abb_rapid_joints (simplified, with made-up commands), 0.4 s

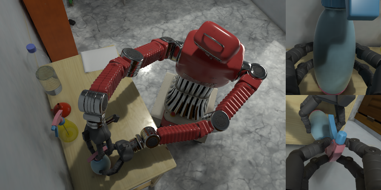R joints 147 21 -101 26 -71 94 124, 811 -305 933, 36 16 -92, 40 87 30, 10, tips 19 -10 146, 18 16 146, -18 10 146, -18 -17 145. L joints 111 -18 -74 42 -142 25 -53, 826 -314 798, 71 -68 -21, -69 -72 1, 58, tips 19 38 146, 18 -36 145, -18 -40 146, -18 42 146. Torso joints 75. Camera 982 -125 1750, -49 -12 -87, -34 94 6
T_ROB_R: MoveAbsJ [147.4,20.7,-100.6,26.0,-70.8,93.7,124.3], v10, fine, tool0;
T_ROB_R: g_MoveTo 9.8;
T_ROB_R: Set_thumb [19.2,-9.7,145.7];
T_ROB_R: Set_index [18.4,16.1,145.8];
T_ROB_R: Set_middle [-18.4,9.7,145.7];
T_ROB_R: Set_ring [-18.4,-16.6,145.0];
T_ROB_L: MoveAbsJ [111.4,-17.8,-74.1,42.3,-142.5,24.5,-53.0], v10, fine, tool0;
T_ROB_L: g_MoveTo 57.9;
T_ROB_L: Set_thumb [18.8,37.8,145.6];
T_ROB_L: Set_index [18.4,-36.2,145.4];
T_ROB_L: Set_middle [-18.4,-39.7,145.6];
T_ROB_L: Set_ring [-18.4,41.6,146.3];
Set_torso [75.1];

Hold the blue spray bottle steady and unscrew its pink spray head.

T_ROB_R: MoveAbsJ [147.3,20.5,-100.4,25.2,-70.6,93.7,123.9], v10, fine, tool0;
T_ROB_R: g_MoveTo 11.0;
T_ROB_R: Set_thumb [19.2,-10.8,145.7];
T_ROB_R: Set_index [18.4,17.4,146.1];
T_ROB_R: Set_middle [-18.4,10.9,146.1];
T_ROB_R: Set_ring [-18.4,-17.8,145.2];
T_ROB_L: MoveAbsJ [111.3,-17.8,-74.2,42.3,-142.5,24.0,-53.1], v10, fine, tool0;
T_ROB_L: g_MoveTo 43.3;
T_ROB_L: Set_thumb [18.5,2.9,133.8];
T_ROB_L: Set_index [18.4,14.5,122.6];
T_ROB_L: Set_middle [-18.4,12.5,124.5];
T_ROB_L: Set_ring [-18.4,-11.4,125.4];
